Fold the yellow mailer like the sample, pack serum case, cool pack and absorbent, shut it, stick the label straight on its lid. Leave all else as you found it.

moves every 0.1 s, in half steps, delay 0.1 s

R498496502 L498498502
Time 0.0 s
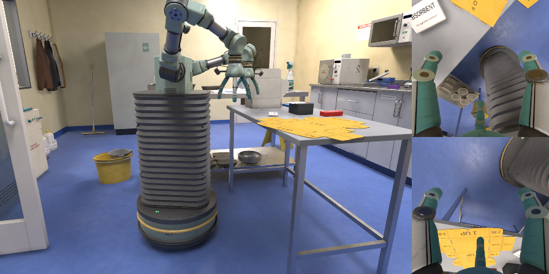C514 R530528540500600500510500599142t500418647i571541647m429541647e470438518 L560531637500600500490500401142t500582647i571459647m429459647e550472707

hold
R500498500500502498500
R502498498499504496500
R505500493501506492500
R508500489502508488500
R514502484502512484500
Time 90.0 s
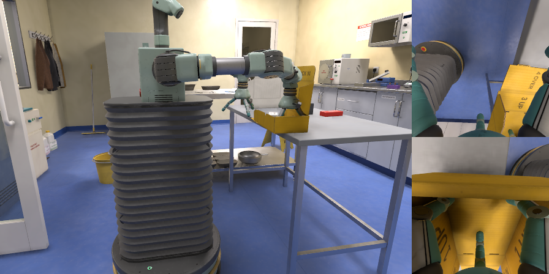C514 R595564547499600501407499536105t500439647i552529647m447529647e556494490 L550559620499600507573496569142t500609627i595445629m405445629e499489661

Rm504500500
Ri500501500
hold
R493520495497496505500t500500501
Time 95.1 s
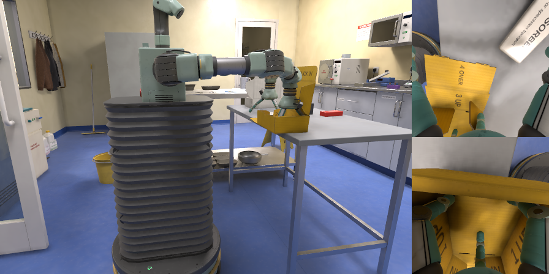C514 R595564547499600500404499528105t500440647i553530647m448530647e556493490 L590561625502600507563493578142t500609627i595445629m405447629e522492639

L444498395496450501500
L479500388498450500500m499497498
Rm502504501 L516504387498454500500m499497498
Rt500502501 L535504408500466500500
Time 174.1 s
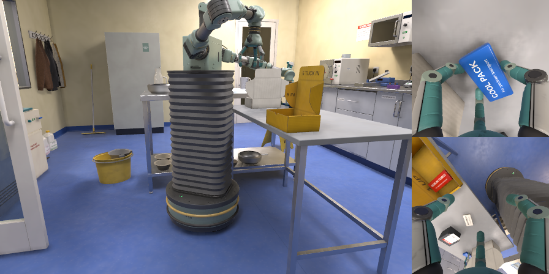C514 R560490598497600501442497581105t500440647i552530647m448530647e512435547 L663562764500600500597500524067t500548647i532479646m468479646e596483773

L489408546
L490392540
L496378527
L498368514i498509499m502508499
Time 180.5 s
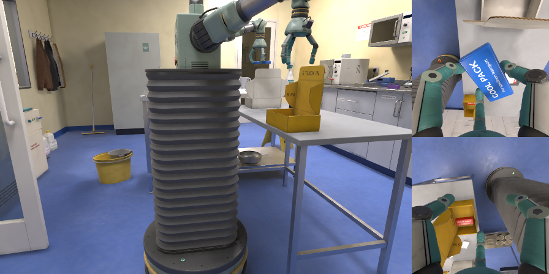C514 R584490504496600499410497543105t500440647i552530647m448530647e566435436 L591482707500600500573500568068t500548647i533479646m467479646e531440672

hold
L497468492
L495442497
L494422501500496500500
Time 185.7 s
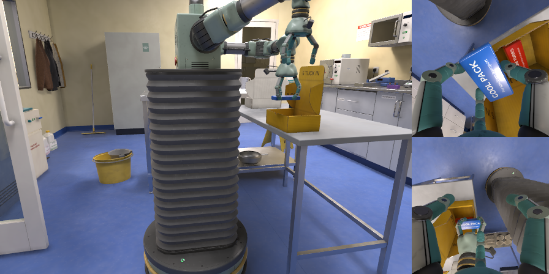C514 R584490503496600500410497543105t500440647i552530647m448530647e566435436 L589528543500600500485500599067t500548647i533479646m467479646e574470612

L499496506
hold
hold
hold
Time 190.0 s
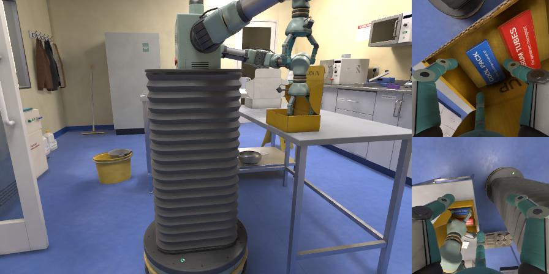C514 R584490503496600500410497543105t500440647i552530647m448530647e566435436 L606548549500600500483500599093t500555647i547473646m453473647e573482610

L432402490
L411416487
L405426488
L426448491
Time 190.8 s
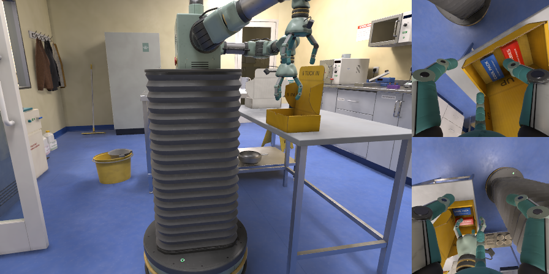C514 R584490503496600500410497543105t500440647i552530647m448530647e566435436 L590528546500600500483500599093t500555647i547473646m453473647e574470614

hold
L472496514500514500500t500504500i503498500m496498500
L446496528500530500500t500506500i506497500m494497500
L425498541500546500500t500506500
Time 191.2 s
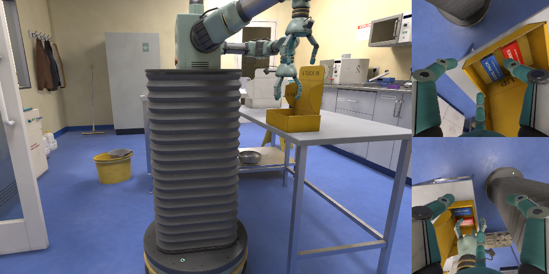C514 R584490503496600500410497543105t500440647i552530647m448530647e566435436 L588528546500600500486500599096t500556647i548472646m452472647e574470614

L418498548500552500500
L421498556500554500500i501499500
L428498563500554500500
L440498573500554500500
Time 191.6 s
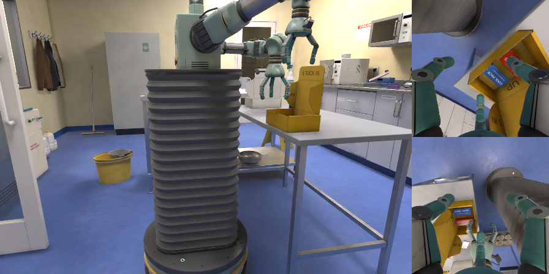C514 R584490503496600500410497543105t500440647i552530647m448530647e566435436 L577528554500600500513500599105t500561647i553470646m448470647e572469622

L452498584500554500500
L466498598500554502500
L480498610500554502500
L492498624500554502500
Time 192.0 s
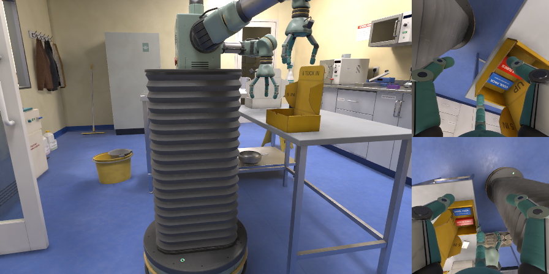C514 R584490503496600500410497543105t500440647i552530647m448530647e566435436 L570528566500600500540500592105t500561647i553470646m448470647e568467634

L503498631500554500500
L510498638500554500500
L512496640500554500500
L513498642500554500500
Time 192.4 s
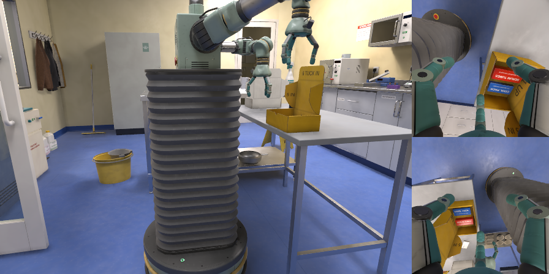C514 R584490503496600500410497543105t500440647i552530647m448530647e566435436 L571528586500600500564500577105t500561647i553470646m448470647e558463652

L515496641500554500500
L515498641502554500500
L518498639502554500500
L522502636502554500500
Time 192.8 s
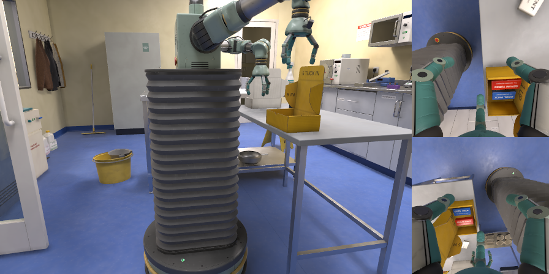C514 R584490503496600500410497543105t500440647i552530647m448530647e566435436 L573528608500600500583500555105t500561647i553470646m448470647e543460668

L527508631500554500500
L538514624500554498500
L547522614500554498500
L560530604502554498500
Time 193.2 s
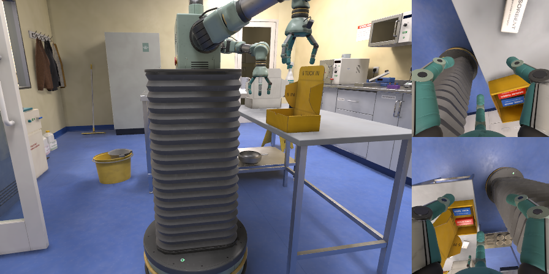C514 R584490503496600500410497543105t500440647i552530647m448530647e566435436 L578530628500600500595500530105t500561647i553470646m448470647e530458677

L569538597502554500500
L580546589502554500500
L587552582502556500500
L594556577502556498500
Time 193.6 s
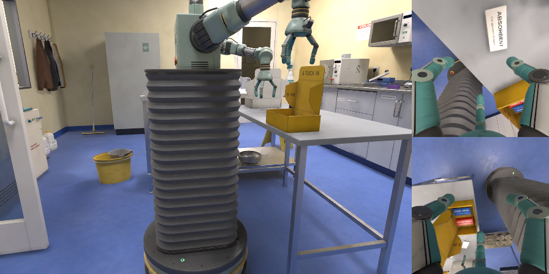C514 R584490503496600500410497543105t500440647i552530647m448530647e566435436 L589536643500600500600500503105t500561647i553470646m448470647e529460677

L591554571500552498500
L566540553500538498500
L539522531
L514506512502510498500
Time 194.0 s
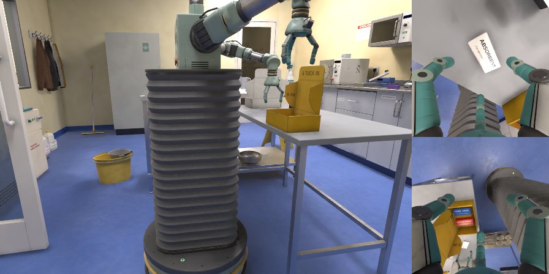C514 R584490503496600500410497543105t500440647i552530647m448530647e566435436 L602544653500600499597500477105t500561647i553470646m448470647e537464673

hold
hold
hold
hold
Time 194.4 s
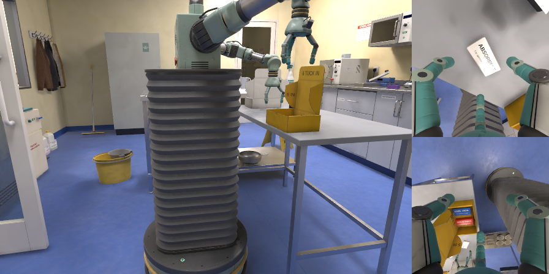C514 R584490503496600500410497543105t500440647i552530647m448530647e566435436 L603545654500600500597500475105t500561647i553470646m448470647e538465672

hold
hold
L499496496
hold
hold
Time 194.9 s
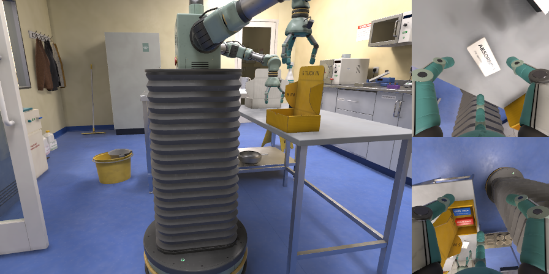C514 R584490503496600500410497543105t500440647i552530647m448530647e566435436 L603545654500600500597500475105t500561647i553470646m448470647e538465672

hold
hold
L498532500
L498564500
L498586500
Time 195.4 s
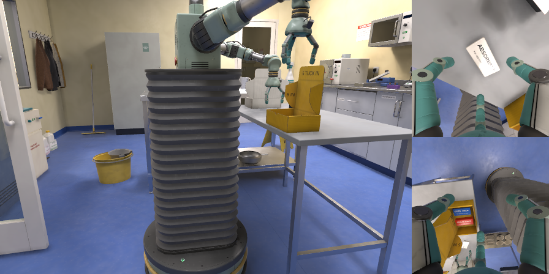C514 R584490503496600500410497543105t500440647i552530647m448530647e566435436 L604546654501600500597500475105t500561647i553470646m448470647e538465672

L500586500500502500500
L500578500
L498568498
L496548499
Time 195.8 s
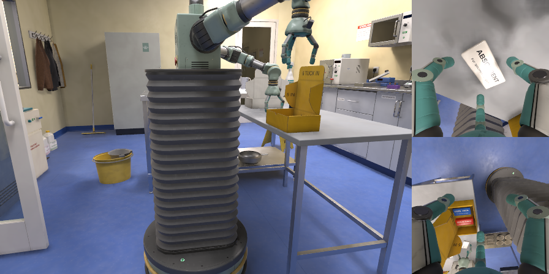C514 R584490503496600500410497543105t500440647i552530647m448530647e566435436 L604560654500600500597500474105t500561647i553470646m448470647e540472670

hold
hold
hold
hold
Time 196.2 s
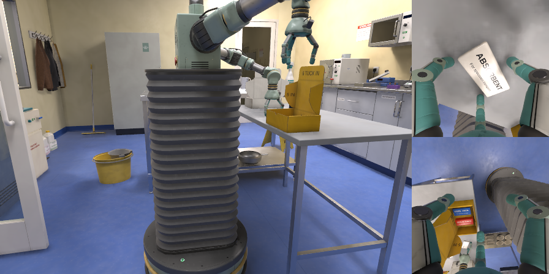C514 R584490503496600500410497543105t500440647i552530647m448530647e566435436 L604565654500600500597500474105t500561647i553470646m448470647e541476669

Lt500495500i496502500m504502500
Lt500487500i489506500m511506500
Li489506500
Li489506500m510506500
Lt500496500i490506500m510506500
Lt500497500i491505500m509505500
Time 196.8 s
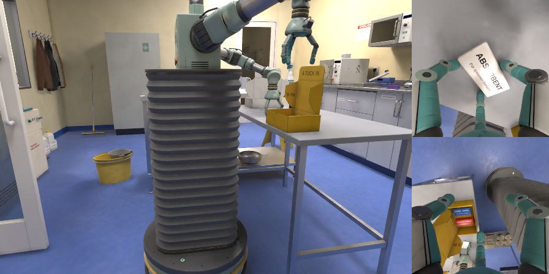C514 R584490503496600500410497543105t500440647i552530647m448530647e566435436 L604565654500600500597500474081t500549647i542476646m458476647e541476669

Lt500491500i496503500m504503500
Lt500501500i496503500m499499500
Lt500497499i497503499m503503499
Lt500494499i492506498m509507498
Lt500490498i489507497m512508497
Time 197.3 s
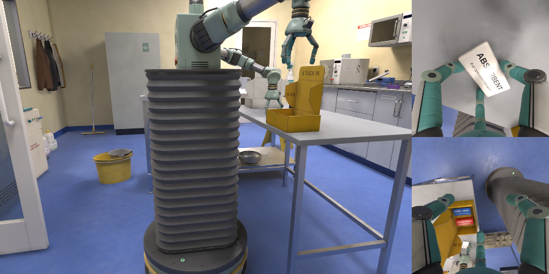C514 R584490503496600500410497543105t500440647i552530647m448530647e566435436 L604565654500600500597500474072t500548647i535479647m464478647e541476669

hold
Lt500487498i493507498
Lt500488498i497507499m503507499
Li499508500
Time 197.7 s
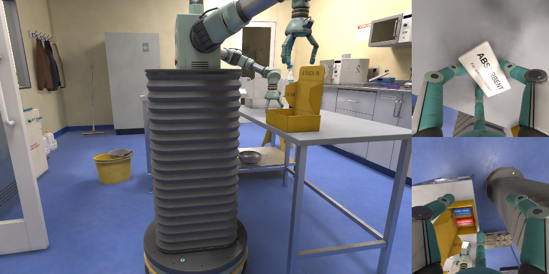C514 R584490503496600500410497543105t500440647i552530647m448530647e566435436 L604565654500600500597500474061t500548646i527480645m472480645e541476669

hold
Lt500489499i499509499m501509499
hold
hold
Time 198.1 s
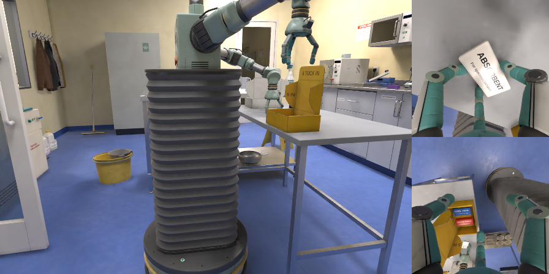C514 R584490503496600500410497543105t500440647i552530647m448530647e566435436 L604565654500600500597500474061t500547646i528481646m472480645e541476669

hold
Li500509499m500508499
hold
hold
Li501509499m499508499
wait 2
L498470498
L498444498
